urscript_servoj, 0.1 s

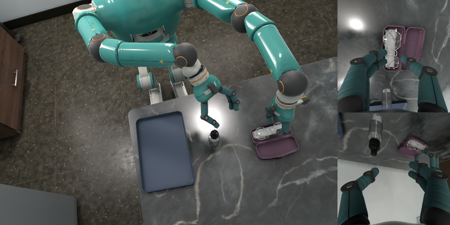R joints 147 21 -82 51 86 -62 -55, 697 190 187, 57 36 -74, -53 85 0, 66, tips 0 -42 145, 12 41 146, -12 41 146. L joints 136 56 -104 29 -67 86 2, 737 373 73, 14 1 -99, 99 2 14, 29, tips 0 24 146, 12 -22 147, -12 -22 147. Torso joints 238. Camera 980 51 893, -43 -4 -90, 21 97 -15
servoj([2.5680, 0.3635, -1.4296, 0.8908, 1.5015, -1.0899, -0.9575]) # right
rq_move(122) # right
set_thumb([0.000, -0.042, 0.145]) # right
set_index([0.012, 0.041, 0.146]) # right
set_middle([-0.012, 0.041, 0.146]) # right
servoj([2.3746, 0.9725, -1.8104, 0.5047, -1.1653, 1.5058, 0.0367]) # left
rq_move(196) # left
set_thumb([0.000, 0.024, 0.146]) # left
set_index([0.012, -0.022, 0.147]) # left
set_middle([-0.012, -0.022, 0.147]) # left
set_torso([0.238])

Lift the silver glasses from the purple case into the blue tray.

servoj([2.5676, 0.3631, -1.4293, 0.8886, 1.5022, -1.0902, -0.9590]) # right
rq_move(121) # right
servoj([2.3458, 0.9335, -1.8046, 0.4461, -1.1585, 1.5124, 0.0157]) # left
set_index([0.012, -0.023, 0.147]) # left
set_middle([-0.012, -0.023, 0.147]) # left
